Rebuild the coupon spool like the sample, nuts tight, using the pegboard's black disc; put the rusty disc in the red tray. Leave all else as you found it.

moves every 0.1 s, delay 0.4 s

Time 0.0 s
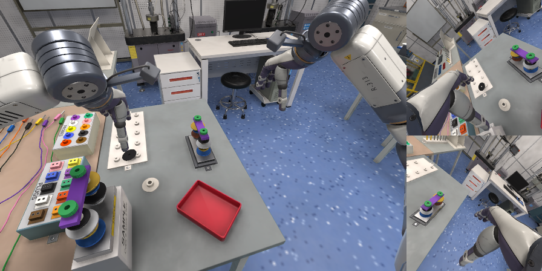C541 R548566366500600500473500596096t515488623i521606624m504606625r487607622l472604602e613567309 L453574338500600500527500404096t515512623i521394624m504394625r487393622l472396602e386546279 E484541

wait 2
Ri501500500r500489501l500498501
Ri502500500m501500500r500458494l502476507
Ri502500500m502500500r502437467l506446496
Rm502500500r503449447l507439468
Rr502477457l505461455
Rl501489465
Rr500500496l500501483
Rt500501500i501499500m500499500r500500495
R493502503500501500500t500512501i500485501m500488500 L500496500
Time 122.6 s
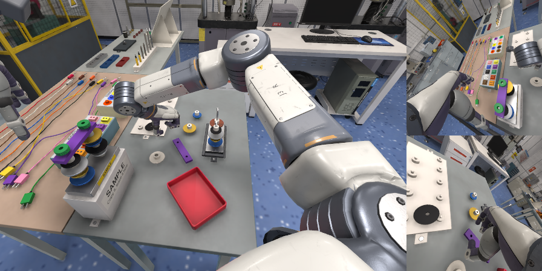C544 R469619377506600498570498572024t516519606i517574608m506544574r490540566l479539560e527542349 L419553317500600500558500418096t515512623i521394624m504394625r487393622l472396602e379532239 E464545

R500514500
hold
hold
R500493500t500498501i499504500
R499487501500499500500t499493505i499507504
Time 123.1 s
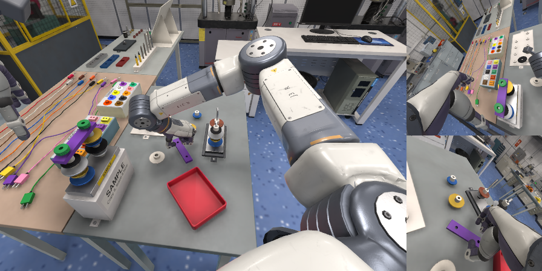C544 R481625366500600501587500549024t516519606i517574608m506544574r490540566l479539560e534546350 L419552317500600500558500418096t515512623i521394624m504394625r487393622l472396602e379532239 E464545

R492484507499494499500
R482486515498487497500
R469489527497480496500e475490495
R460492534496476495500e466494493
R455495539496474495500
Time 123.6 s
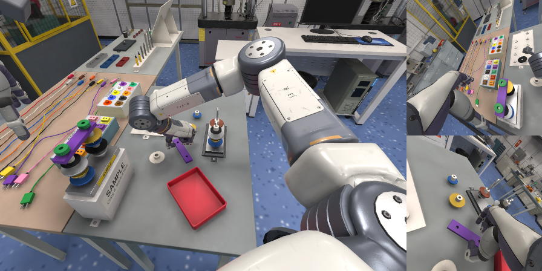C545 R481625366500600500587500550028t516517608i516578609m506544574r490540566l479539560e534546350 L419553317500600500558500418096t515512623i521394624m504394625r487393622l472396602e379532239 E464545

R454497539496473495500
R454499540497473495500
R456500538497474495500
R463500531497477496500
R472501524498480496500
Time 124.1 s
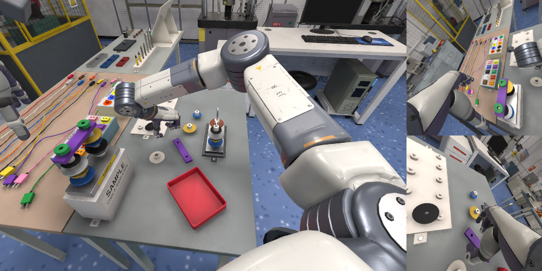C544 R467620378507600496567498574035t515512611i516581612m506544574r490540566l479539560e523543348 L419553317500600500558500418096t515512623i521394624m504394625r487393622l472396602e379532239 E464545

R484500514499488498500
hold
R499500501
hold
hold
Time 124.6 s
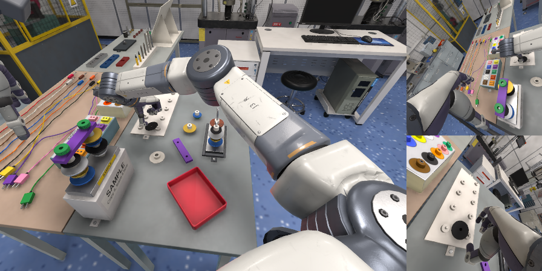C545 R449620395518598494533500594035t515512611i516581612m506544574r490540566l479539560e506548342 L419552317500600500558500418096t515512623i521394624m504394625r487393622l472396602e379532239 E464545

R499512501497485502500
R499523502493474503500
R500527502494477503500
R500522501
R500516500
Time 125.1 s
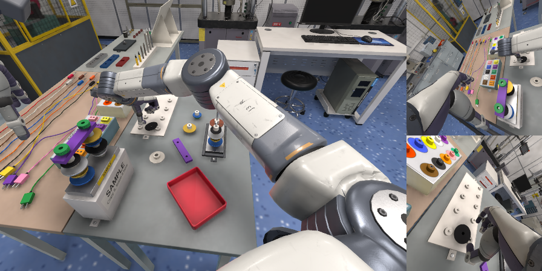C545 R447620396519598495529500596035t515512611i516581612m506544574r490540566l479539560e505549341 L419552317500600500558500418096t515512623i521394624m504394625r487393622l472396602e379532239 E464545

R500511500500500500500
R500506500
hold
hold
hold
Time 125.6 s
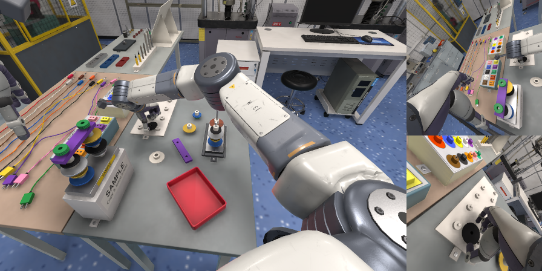C545 R447630397517598493503506600035t515512611i516581612m506544574r490540566l479539560e511553344 L419552317500600500558500418096t515512623i521394624m504394625r487393622l472396602e379532239 E464545

hold
Rt501505496i501495496
R500501500
hold
Rt500502500i500498500
Rt500509499i501490498m500500498r500500498l500500498
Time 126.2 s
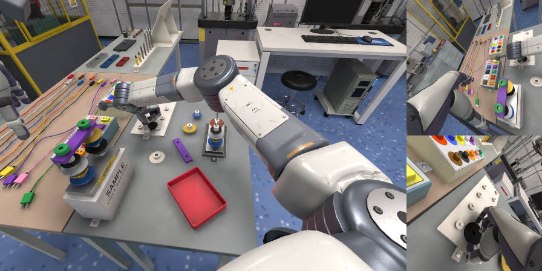C544 R447631397517598493503506600035t515512611i516581612m506544574r490540566l479539560e511554344 L419552317500600500558500418096t515512623i521394624m504394625r487393622l472396602e379532239 E464545

Rt500516497i502484495m500500497r500500497
R500500500t501519496i503482494m500500497l501500497
Rt501519495m500500497r500500497l501501497
Rm500500497r500500497
R500500500m500500497r500500497l500500498
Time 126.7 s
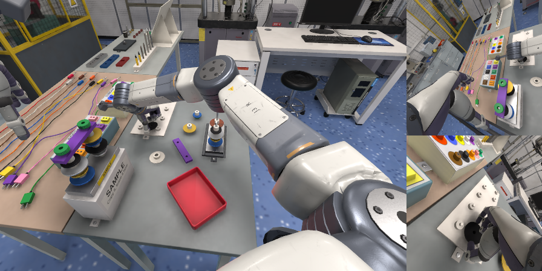C545 R447631397517598493503506600030t516516608i516579609m506544574r490540566l479539560e511554344 L419552317500600500558500418096t515512623i521394624m504394625r487393622l472396602e379532239 E464545

Rm500500497r500500497l500500498
hold
R500498500m500500497r500501497l500501498
R500495500
R500492500m500500497l500501498
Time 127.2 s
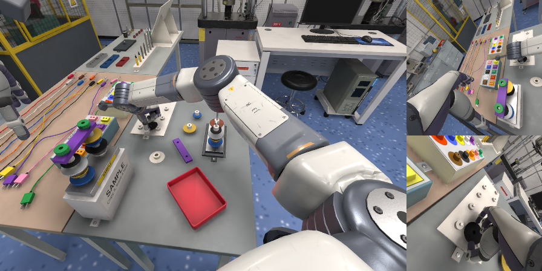C544 R447631397517598493503506600030t515516609i517578609m506544569r490540561l479540555e511554344 L419552317500600500558500418096t515512623i521394624m504394625r487393622l472396602e379532239 E464545

R500490500m500501498r499501499
R500486500
R500480500
R505478496501505500500t503518495m500501499r500501499l500501499
R513480489502513501500
